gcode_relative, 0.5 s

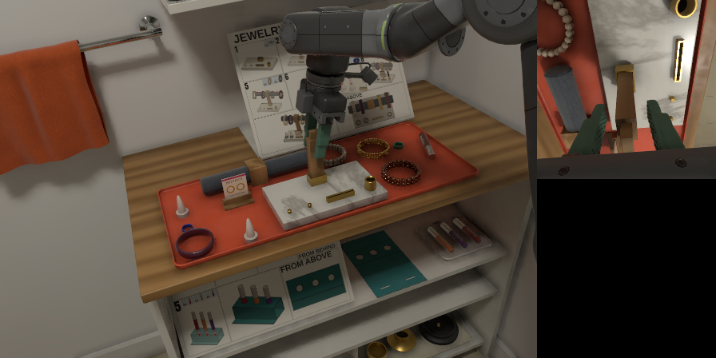R 457 393 110, -9 18 -98, -89 -46 0, 42. Base. Camera -316 320 569, 81 18 -56, 15 -98 -11

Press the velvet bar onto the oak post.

G91 G1 X12.4 Y15.0 Z66.5 A-0.1 B0.0 C-0.5 S62.2
